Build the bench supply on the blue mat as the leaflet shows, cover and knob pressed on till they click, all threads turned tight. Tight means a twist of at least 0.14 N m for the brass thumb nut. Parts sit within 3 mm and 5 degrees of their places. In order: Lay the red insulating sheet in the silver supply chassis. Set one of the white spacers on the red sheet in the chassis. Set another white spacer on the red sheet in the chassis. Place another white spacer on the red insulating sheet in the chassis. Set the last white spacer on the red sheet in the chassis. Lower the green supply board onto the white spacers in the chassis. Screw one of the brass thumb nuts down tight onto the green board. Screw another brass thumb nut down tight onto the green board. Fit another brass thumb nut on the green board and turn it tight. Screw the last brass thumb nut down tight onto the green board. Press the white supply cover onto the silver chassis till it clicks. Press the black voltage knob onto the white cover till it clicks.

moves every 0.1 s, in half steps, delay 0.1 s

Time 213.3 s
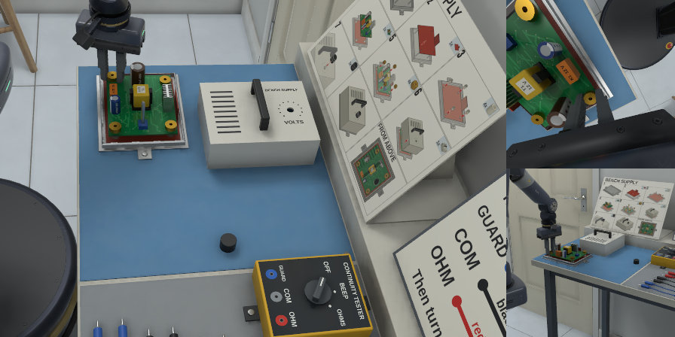C548 R462716489500600500402500522019e407593482

R496498499500620500500
R496498499500620500500
R494498498502620501500
R494498498502620501500
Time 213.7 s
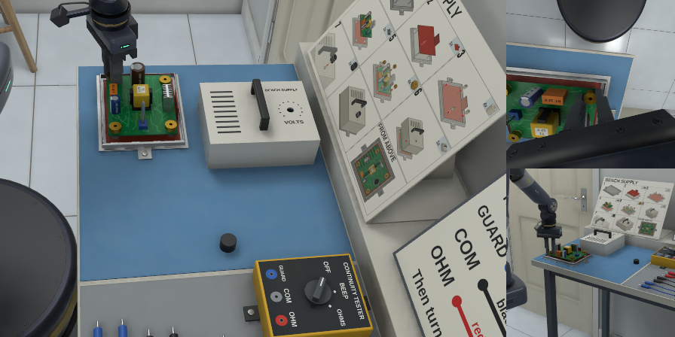C548 R463716489501600500457501590019e407593482

R494498500502620501500
R494498500502618501500
R496498500502622501500
R496498500502622501500
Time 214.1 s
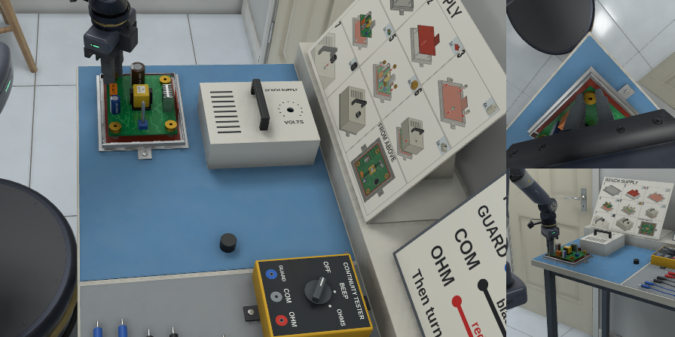C548 R463716489501600499543500590019e407593482

R496498500502620501500
R498498499500500500500
hold
hold
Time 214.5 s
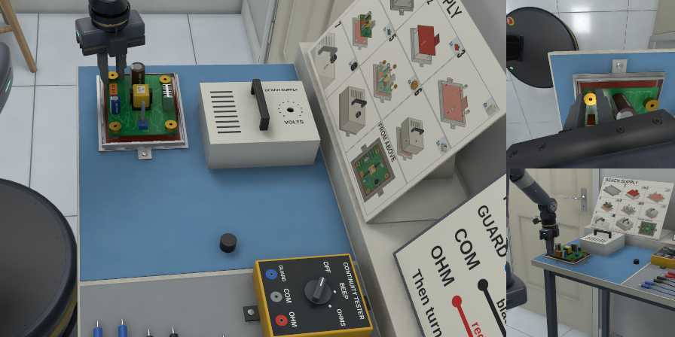C548 R462716489501600499585500553019e407593482

hold
hold
R498500499500506500500
R498500499500542500500
R499500497500574500500
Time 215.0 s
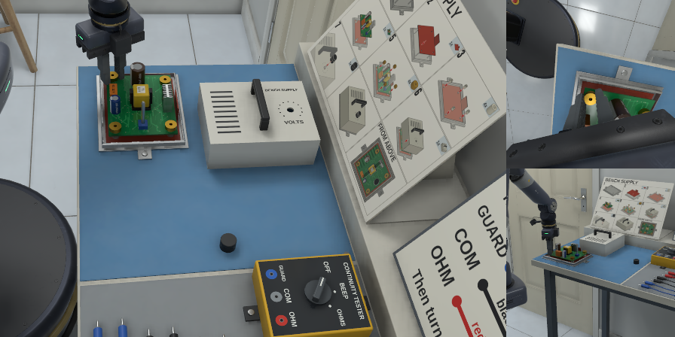C548 R462716489501600499580500561019e407593482

R499500497500558500500
hold
hold
hold
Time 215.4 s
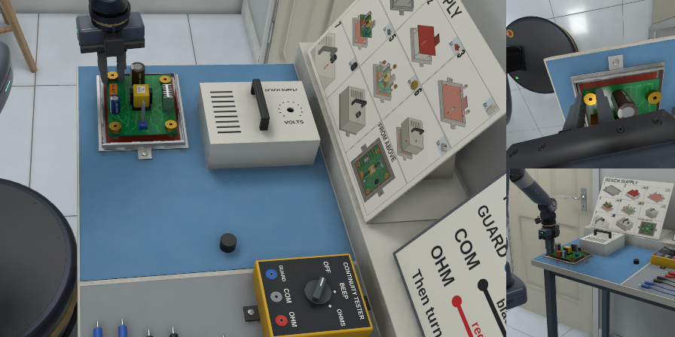C548 R462716489501600499596500529019e407593482

R498498499500502500510
R498498499500502500509
hold
R501500498
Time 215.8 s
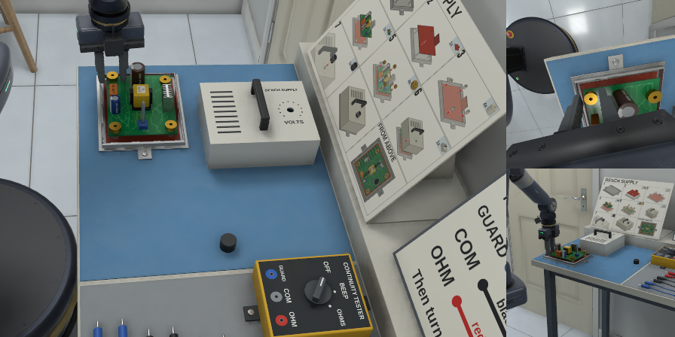C548 R462716489500600499596500529028e407593482

hold
hold
hold
R498474499
R503450499502500501500
